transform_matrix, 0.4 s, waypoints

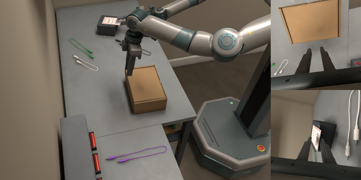R 694 -555 85, 89 -37 -26, -24 10 -97, 30. L 767 -3 182, 14 0 -99, 4 100 0, 30. Base. Camera 946 818 983, -17 -65 -74, -97 24 1
right matrix: -0.379 -0.240 0.894 0.694 -0.925 0.096 -0.367 -0.555 0.002 -0.966 -0.259 0.085; gripper: 0.030
left matrix: -0.989 0.041 0.140 0.767 0.041 0.999 -0.002 -0.003 -0.140 0.004 -0.990 0.182; gripper: 0.030
base: 0.000 0.000 0.000

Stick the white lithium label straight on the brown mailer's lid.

right matrix: -0.387 -0.236 0.891 0.695 -0.922 0.104 -0.373 -0.556 -0.004 -0.966 -0.258 0.084; gripper: 0.001
left matrix: -0.989 0.041 0.141 0.766 0.041 0.999 -0.004 -0.002 -0.141 0.002 -0.990 0.183
